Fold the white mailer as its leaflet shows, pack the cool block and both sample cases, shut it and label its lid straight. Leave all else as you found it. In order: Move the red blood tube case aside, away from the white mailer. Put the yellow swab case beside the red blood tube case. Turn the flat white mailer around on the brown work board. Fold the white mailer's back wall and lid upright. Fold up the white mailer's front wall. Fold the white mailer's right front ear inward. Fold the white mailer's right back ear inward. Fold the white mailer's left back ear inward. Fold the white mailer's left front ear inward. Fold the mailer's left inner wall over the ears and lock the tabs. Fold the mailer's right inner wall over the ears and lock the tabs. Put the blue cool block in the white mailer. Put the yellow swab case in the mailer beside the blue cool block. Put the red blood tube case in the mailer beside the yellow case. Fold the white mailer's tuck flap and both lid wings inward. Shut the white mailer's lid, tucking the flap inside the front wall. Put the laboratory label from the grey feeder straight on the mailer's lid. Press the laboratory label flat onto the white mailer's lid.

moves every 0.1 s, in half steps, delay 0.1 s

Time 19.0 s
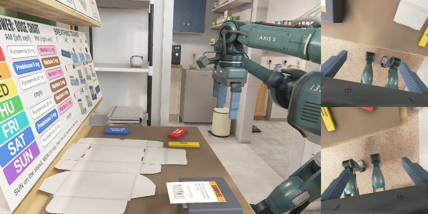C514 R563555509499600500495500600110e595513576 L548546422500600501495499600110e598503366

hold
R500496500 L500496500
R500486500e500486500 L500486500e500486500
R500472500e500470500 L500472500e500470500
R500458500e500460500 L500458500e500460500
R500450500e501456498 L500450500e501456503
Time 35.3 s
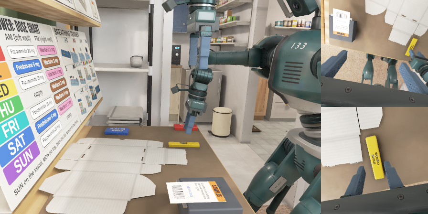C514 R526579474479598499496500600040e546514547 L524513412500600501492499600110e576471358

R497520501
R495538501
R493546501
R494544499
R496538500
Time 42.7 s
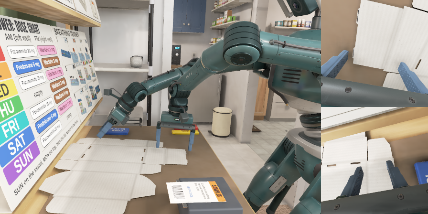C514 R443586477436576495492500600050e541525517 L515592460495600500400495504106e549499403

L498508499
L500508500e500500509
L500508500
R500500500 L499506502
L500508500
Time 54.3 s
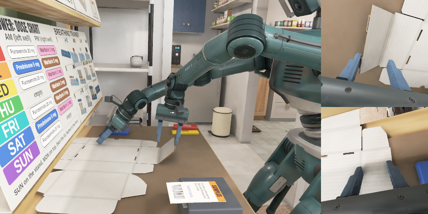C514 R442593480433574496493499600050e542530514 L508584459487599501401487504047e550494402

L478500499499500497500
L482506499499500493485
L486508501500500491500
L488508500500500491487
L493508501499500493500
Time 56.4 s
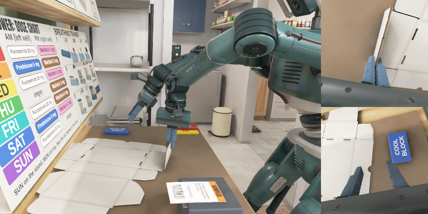C514 R477570491445583496492500600050e550510556 L514585442493600502403493524002e553491383

R609480571502500480500e558480584 L547506414499532497500e532510403
R610480569502500480500e561482579 L547504409499536497500e540518401
R611480572502502480500e570486575 L545504408498538496500e547516405
R609480571502502480500e579490568 L541504411498542496500e552528408
R611480572502500480500e586494567 L540504410498548496500
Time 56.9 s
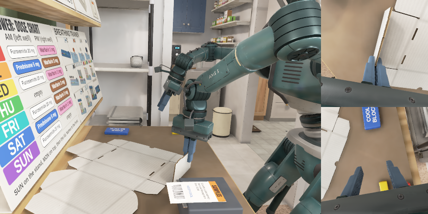C514 R506565510459591497493500600050e568506577 L526585418495600504416493555002e565495356

R609480571502500480500e593494562 L532506419498550499500
R607480570502500480500 L522506432498550499500e549516447
R573486546 L514504448497550498500e535528462
R531496518501500494500 L506504465497550498500
L510504494498538499500
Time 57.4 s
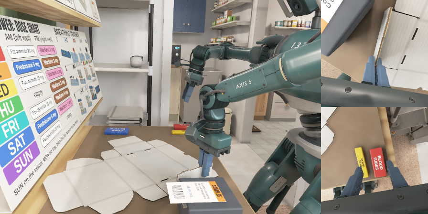C514 R530560525471596497492500600050e587506588 L532585400497600506451493587002e577500342

L520504521498524499500
L521504528498512499500
L512504519
L506506510
hold
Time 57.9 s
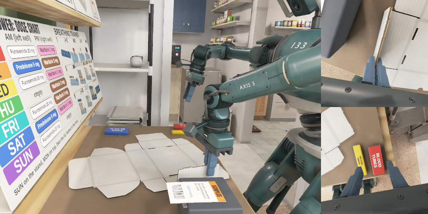C514 R530560525472596498492500600050e587506588 L536585404498600506465494593002e576500343

hold
hold
L500500500
hold
hold
hold
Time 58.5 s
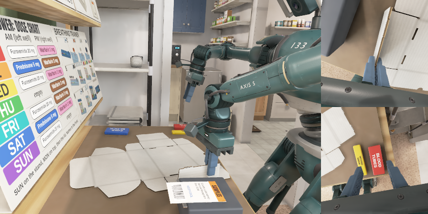C514 R530560525472596498492500600050e587506588 L536585404498600506465494593002e576500343

L497500501500500500512
hold
hold
L500502500
L500502500497500505500
L500500504489500524500
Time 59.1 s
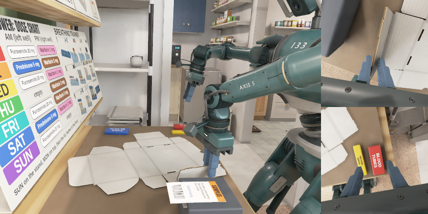C514 R530560525472596498492500600050e587506588 L536585404498600506465494593014e576500343

R500500500 L500498509483500541500
L501496510480500551500
L498494508482500552500
L497498505482500552500e482536511
L496500502482500552500e480558514
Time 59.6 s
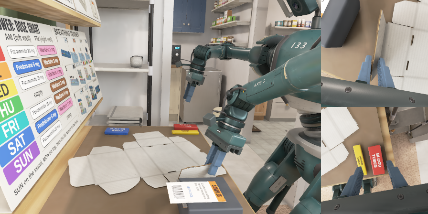C514 R530560525472596498492500600050e587506588 L536584405459591490467495594014e574503345

Re498504499 L499502502481500554500e478572518
L499500502482500547493
L499500502490500529485
L499502502
hold
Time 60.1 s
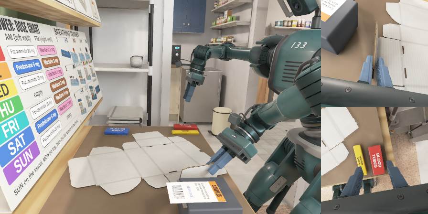C514 R530560525472596498492500600050e587506588 L536584406428567480469495595005e569515349

hold
hold
R471522474500492491540
R442544449500486484540e411492454
R429554439500482479540e400498441
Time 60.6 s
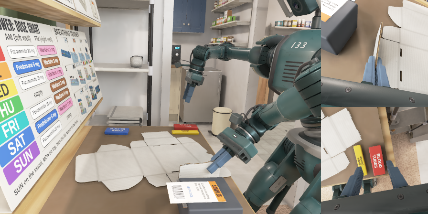C514 R526563522477597497488501599055e577506583 L536584406428567480469495595002e569515349

R431552440500482479540e407506433
R433554439500484479538
R436558443501484482500
R455572458500484484500
R474584476501488487500
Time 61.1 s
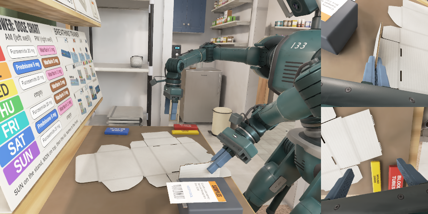C514 R508579506496600495473504596100e555511564 L536584406429567480469495595002e569515349

R489558491501494494500
R497520498
hold
hold
hold
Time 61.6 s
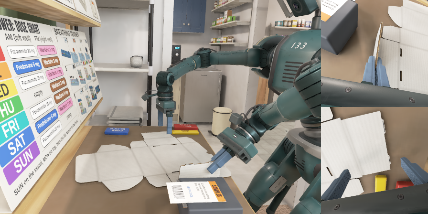C514 R506589504501600496470504595106e553514560 L536584406429567480469495595002e569515349

R499502497
R499504495
R497506494
hold
R499504495
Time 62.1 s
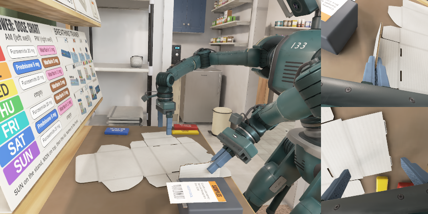C514 R506590503501600496470504595106e552515560 L536584406429567480469495595002e569515349

R499506495
R499506497
R500506500
R500508500
R500508500
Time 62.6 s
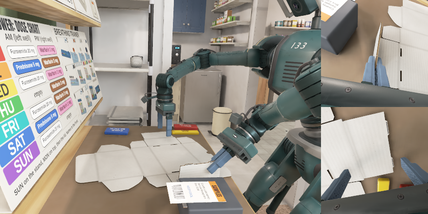C514 R506592503501600496470504595106e552516559 L536584406429567480469495595002e569515349

R500508500
R500508500
R500508500
R500508500
R498506499
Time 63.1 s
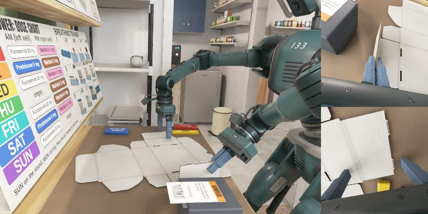C514 R506594503501600496470504595106e552517559 L536584406429567480469495595002e569515349

R498506499
R500506500
R500508500
R500500500 L500500500500500500500
hold
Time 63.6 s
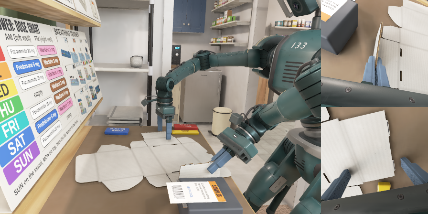C514 R506594503501600496470504595106e552517558 L536584406428567480469494595002e570515349

hold
hold
hold
hold
R506500485498500499500
R510502474
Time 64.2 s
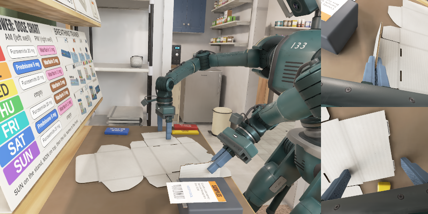C514 R506594502501600496470505595107e552517558 L536584406429567480469494595002e570515349

R510502471498498499500
R507502479
R506502481
R506500481
R505498482
